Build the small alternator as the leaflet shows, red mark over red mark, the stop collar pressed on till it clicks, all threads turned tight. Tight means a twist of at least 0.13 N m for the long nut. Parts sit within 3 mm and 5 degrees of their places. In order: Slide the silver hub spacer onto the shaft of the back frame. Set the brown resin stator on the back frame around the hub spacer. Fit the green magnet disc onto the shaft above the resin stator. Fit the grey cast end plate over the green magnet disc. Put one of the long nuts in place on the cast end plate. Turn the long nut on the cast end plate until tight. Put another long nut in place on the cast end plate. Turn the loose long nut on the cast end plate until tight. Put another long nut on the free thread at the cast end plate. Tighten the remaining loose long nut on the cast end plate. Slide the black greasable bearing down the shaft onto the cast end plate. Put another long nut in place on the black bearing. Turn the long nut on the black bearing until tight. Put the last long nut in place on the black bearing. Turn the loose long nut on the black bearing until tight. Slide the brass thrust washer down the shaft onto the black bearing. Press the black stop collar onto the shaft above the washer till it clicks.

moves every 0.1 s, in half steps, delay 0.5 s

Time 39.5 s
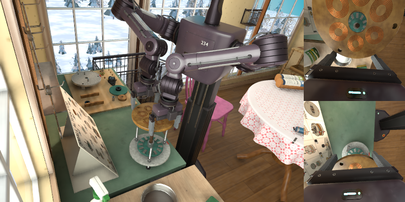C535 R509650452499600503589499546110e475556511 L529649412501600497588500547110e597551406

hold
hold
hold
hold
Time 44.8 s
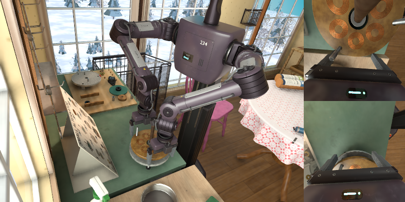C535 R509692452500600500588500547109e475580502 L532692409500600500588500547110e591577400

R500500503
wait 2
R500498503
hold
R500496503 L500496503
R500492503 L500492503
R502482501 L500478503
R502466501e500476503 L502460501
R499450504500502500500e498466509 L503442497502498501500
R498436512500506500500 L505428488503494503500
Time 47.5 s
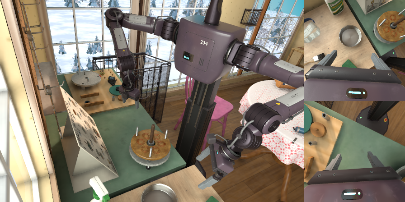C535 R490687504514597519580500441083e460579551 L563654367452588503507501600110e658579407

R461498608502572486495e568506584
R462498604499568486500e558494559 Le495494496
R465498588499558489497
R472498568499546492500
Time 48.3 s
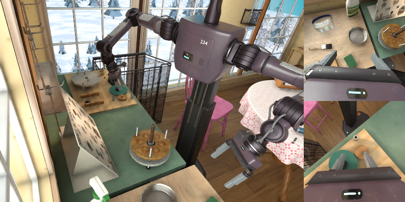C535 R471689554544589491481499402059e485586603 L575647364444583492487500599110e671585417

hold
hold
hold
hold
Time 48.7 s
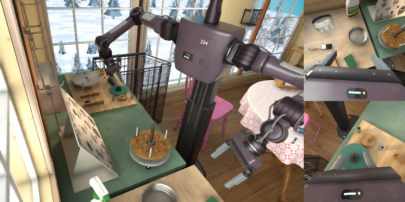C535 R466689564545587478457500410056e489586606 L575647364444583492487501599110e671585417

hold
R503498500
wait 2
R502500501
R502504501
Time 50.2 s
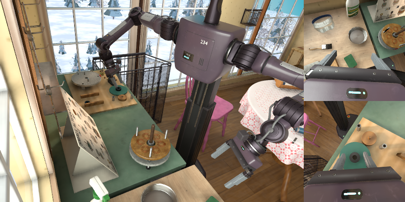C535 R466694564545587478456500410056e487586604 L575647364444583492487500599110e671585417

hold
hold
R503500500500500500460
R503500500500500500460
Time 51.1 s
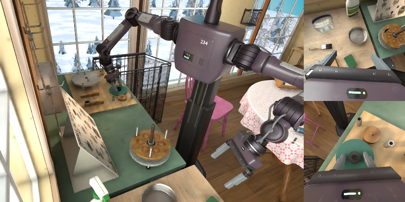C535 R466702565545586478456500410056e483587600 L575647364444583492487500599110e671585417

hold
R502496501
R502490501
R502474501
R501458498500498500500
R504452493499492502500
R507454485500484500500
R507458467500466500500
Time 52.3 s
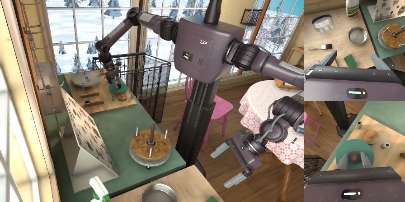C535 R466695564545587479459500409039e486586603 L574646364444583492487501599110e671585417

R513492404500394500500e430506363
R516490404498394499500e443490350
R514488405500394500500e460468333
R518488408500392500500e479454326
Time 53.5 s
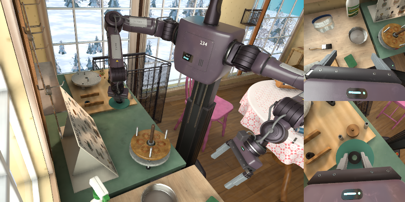C535 R473689512497586550600500505039e462579529 L575647364444583492487500599110e671586417

R540404416500410500500e529436496
R540406416498410499500e529434509
R545408412498408499500e526430522
R552420413500406500500
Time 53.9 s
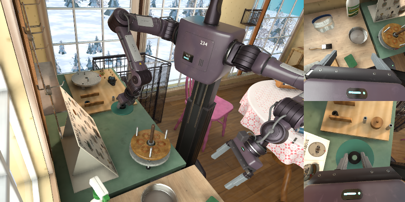C535 R479681490464587534568499574039e473568507 L575647363444583493487500599110e671586418

R559434414499404502500
R566456412497402500500e495482527
R573474413498398499500e489496525
R576486415500398500500e483510517
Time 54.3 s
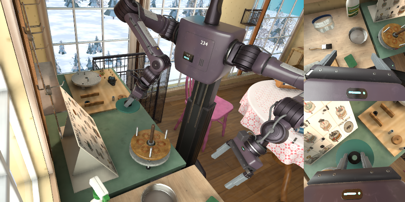C535 R487661470451587502504500600039e480553506 L575647364444583492487500599110e671586417

R575494420498402499500e482518509
R565502435498416499500e488520498
R551508452498436499500e493522489
R533512470497460497500e496520486
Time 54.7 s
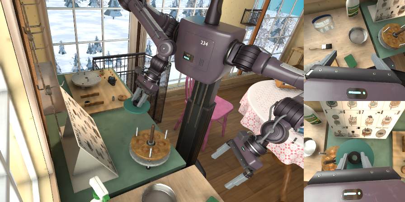C535 R500648451462587468435500576039e482544512 L575647364444583492487500599110e671586417

R519510487497478497500
R507506498498490499500
R500502503
hold
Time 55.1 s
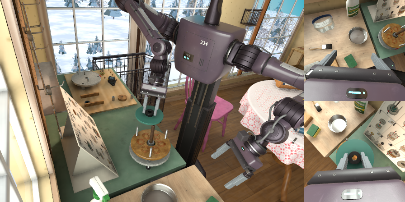C535 R516648433493587452401499514039e479547514 L575647363444583492487500599110e671586417

hold
hold
hold
hold
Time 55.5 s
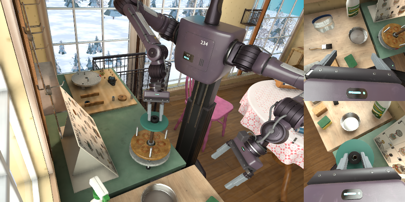C535 R521651428504587451400500492039e478550512 L575647363444583492487500599110e671586417

R499492507
hold
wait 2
R502494504
R502498504
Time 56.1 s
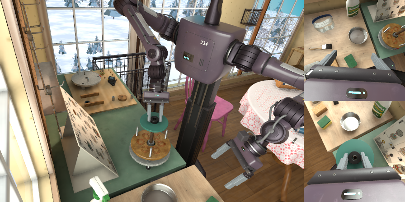C535 R521652428504587451400500492039e478550512 L575647363444583492487500599110e671586417

R500502503
R499504504
R499504504
R500506506
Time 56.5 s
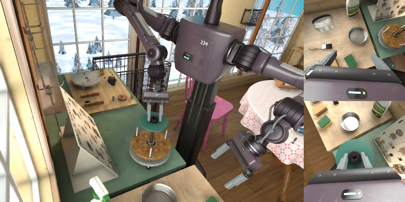C535 R520652429504587451400500492039e478550512 L575647364444583492487500599110e671586417

R500506506
R500504506
R502500504
hold
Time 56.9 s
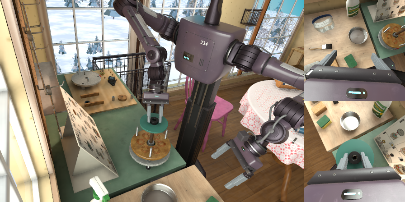C535 R520654428504587451400500492039e478551511 L575647363444583492487500599110e671586417

hold
R499494504
R499500504500500497500
R500508506
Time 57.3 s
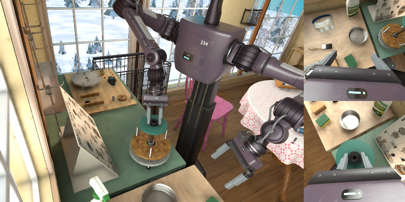C535 R520656428504587451400500492039e477552510 L575647364444583492487500599110e671586417

R500526506
R500546503
R500560503
R499562504
R499560504e492560485
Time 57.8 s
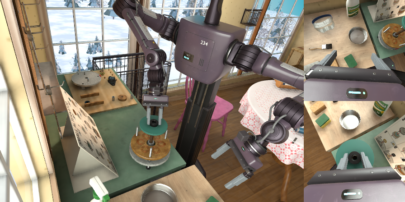C535 R520657428504587451400501492039e477553510 L575647364444583492487500599110e671586417

R499556504e492560488
R502540504e490552497
R502524504e489548501
R499510504
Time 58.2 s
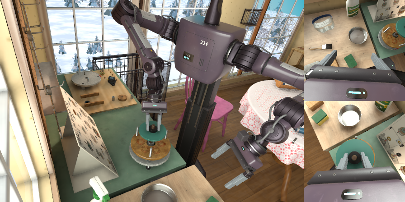C535 R520668428505587451400501492039e476560506 L575647364444583492487500599110e671586417

R499502504
hold
hold
R500498506501500498500
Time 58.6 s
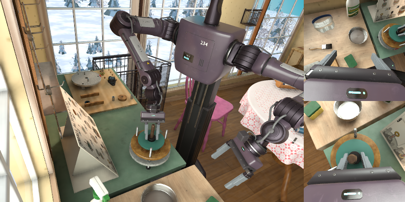C535 R520681428505587451400501492039e474572504 L575647363444583492487500599110e671586417

hold
hold
R499494504500500500500
hold
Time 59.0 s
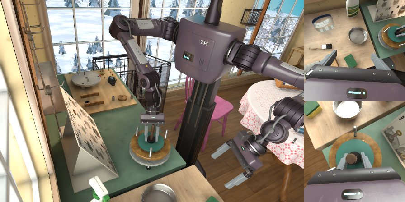C535 R520683428505587451400501492039e473576505 L575647364444583492487500599110e671586417

hold
hold
R500494506
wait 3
R499494504500500500516
R500498503
hold
hold
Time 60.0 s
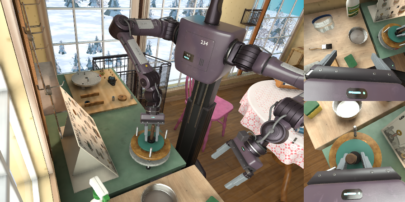C535 R520683429505587451400501492039e473576505 L575647363444583492487500599110e671586417

hold
hold
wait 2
R500496503
R500492503
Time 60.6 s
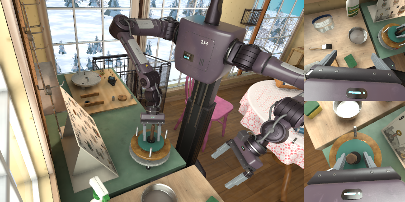C535 R520683429505587451400501493055e473576505 L575647364444583492487500599110e671585417

R500474503
R500454503
R500432503
R499416504
R490414512503502500500
R478422520503506500503e496448536
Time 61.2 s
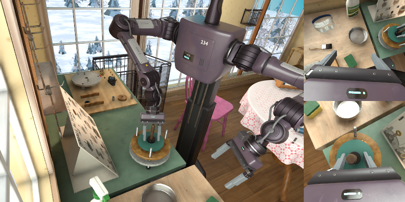C535 R520682428505587451400501492055e473575505 L575647364444583492487500599110e671586417

R456442536504512501500
R435466552507518501507
R417494571508524499500
R406516583508526499504e473504579
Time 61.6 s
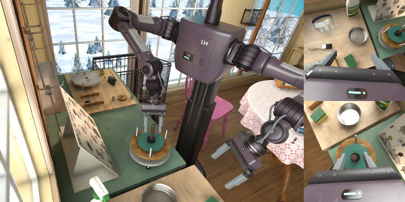C535 R520666429505587451400501493055e472567509 L575647364444583492487500599110e671586417

R406530591508528499500
R408538590510528498504e474540587
R412544593510528498500e476566594
R410544594510528498504e486564598
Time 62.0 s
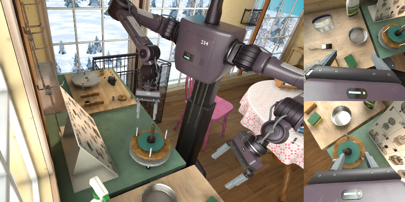C535 R509655437499589454400501504062e469559520 L575647364444583493487500599110e671586417

R410544594510528498500e497556594
R412544596510528498504e506544586
R412544596510528498500e513542581
R412542596510528498504e516538571
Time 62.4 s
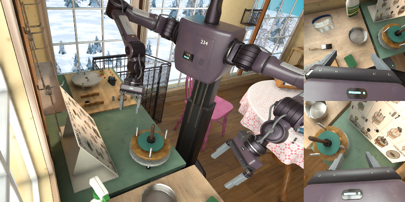C535 R488663457492592462403502525070e463563540 L575647364444583493487500599110e671585417

R413538597509528495500e521524565
R418532601508528494505e522514558
R422522605507530495500e527516562
R429514610508530494504e529518559
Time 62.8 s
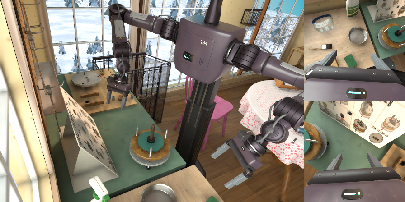C535 R469672477487595471411501545078e462575562 L575647364444583492487500599110e671586417

R433508616508530494500
R435502618508530494504
R437500619508530494500
R436498616506530492504
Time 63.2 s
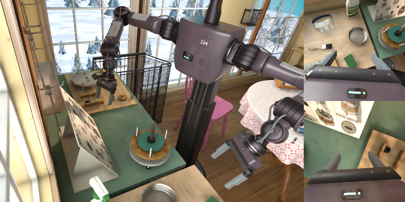C535 R450681498485597480422501563087e467581578 L575647364444583492487500599110e671586417

R438500618506530492500
R438500618506530492504
R438498618505528491500
R441498617505528491504
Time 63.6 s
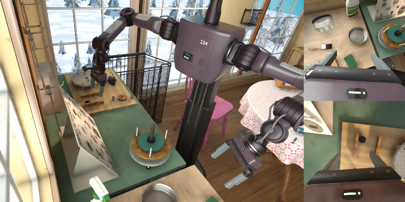C535 R435682524487599489439501579095e475585591 L575647364444583492487500599110e671586417

R446498614505528491500
R454498608505526491500
R464498590502522494500
R476498569503516497500
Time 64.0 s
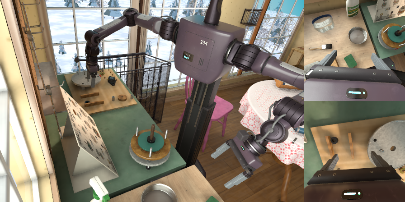C535 R420682550492600495459501591103e479586597 L575647364444583492487500599110e671586417

R485498542503510497500
R493498520
R499498507502502501500
hold
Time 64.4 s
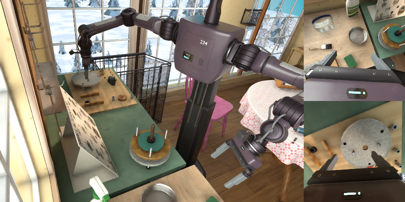C535 R409682574499600499478501598107e477586594 L575647364444583492487501599110e671586417

hold
hold
hold
hold
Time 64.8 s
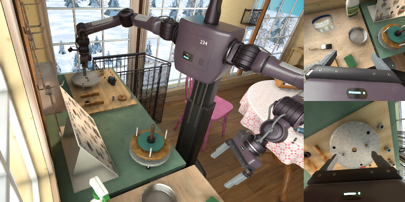C535 R405682582501600500484501599107e474586590 L575647364444583492487501599110e671586417

R503498497
R504498495
R504498498
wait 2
R504504501
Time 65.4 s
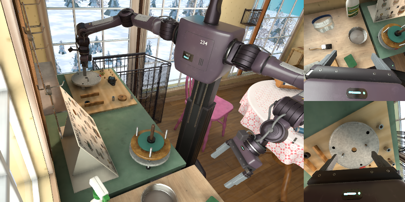C535 R406682582500600500485500599107e474586590 L575647364444583492487501599110e671586417

R504512501
R504528501
R504540501
R504540501500496500500
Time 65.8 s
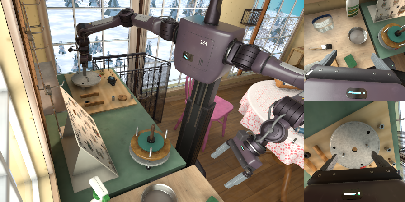C535 R406682581500600500485500599107e474586590 L575647364444583492487501599110e671586417

R502534501499492502500
R502522501499484502500
R503508503500476500500
R503500500500474500500
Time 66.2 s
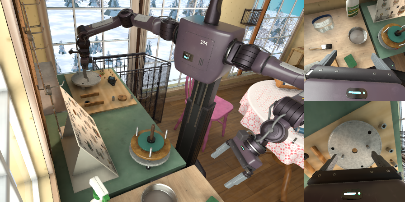C535 R406687581500600500484500599107e474586590 L575647364444583492487501599110e671586417

R503498500500474500500
R501498498499480502500
R501498498499488502500
hold
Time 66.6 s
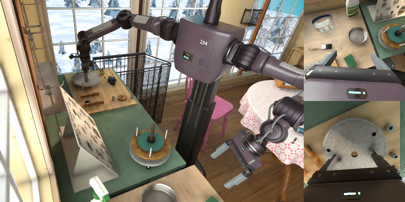C535 R406694582500600500475500597107e472588587 L575647364444583492487500599110e671586417

hold
R503498500500498500490
R503498500500498500490
R503498500500498500490
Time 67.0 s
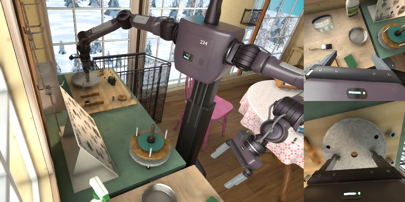C535 R406694582500600500461500592109e472588587 L575647364444583492487501599110e671586417

hold
hold
hold
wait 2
R503494500
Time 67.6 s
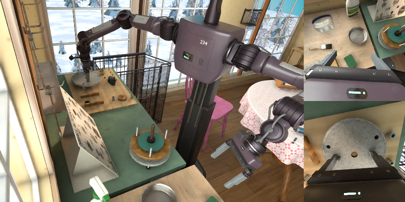C535 R406694582500600500460500592109e472588587 L575647364444583492487501599110e671586417

R503488500
R503474500
R504456498
R509448492
R517442483
R530454465
R545472444
R563484422
